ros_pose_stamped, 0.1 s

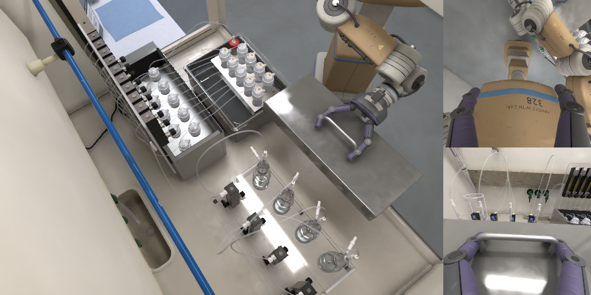R 558 -133 280, 71 -65 -28, -67 -74 0, 99, tips 0 -62 146, 0 53 145. L 265 22 583, -20 -1 -98, 11 -99 -1, 126, tips 0 75 146, 0 -74 147. Camera 934 -304 1016, -38 -14 -92, -19 98 -7
right_pose: {position: {x: 0.5580, y: -0.1328, z: 0.2803}, orientation: {x: 0.745, y: -0.288, z: 0.560, w: 0.217}}
right_gripper: {position: 0.0986}
right_thumb: {thumb_x: 0.0000, thumb_y: -0.0622, thumb_z: 0.1461}
right_index: {index_x: 0.0000, index_y: 0.0529, index_z: 0.1450}
left_pose: {position: {x: 0.2646, y: 0.0225, z: 0.5825}, orientation: {x: -0.993, y: -0.057, z: 0.099, w: 0.001}}
left_gripper: {position: 0.1261}
left_thumb: {thumb_x: 0.0000, thumb_y: 0.0746, thumb_z: 0.1460}
left_index: {index_x: 0.0000, index_y: -0.0741, index_z: 0.1465}

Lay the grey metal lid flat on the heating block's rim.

right_pose: {position: {x: 0.5568, y: -0.1428, z: 0.2839}, orientation: {x: 0.751, y: -0.282, z: 0.559, w: 0.213}}
right_gripper: {position: 0.0832}
right_thumb: {thumb_x: 0.0000, thumb_y: -0.0226, thumb_z: 0.1461}
right_index: {index_x: 0.0000, index_y: -0.0052, index_z: 0.1348}
left_pose: {position: {x: 0.2640, y: 0.0234, z: 0.5832}, orientation: {x: -0.994, y: -0.057, z: 0.098, w: 0.001}}
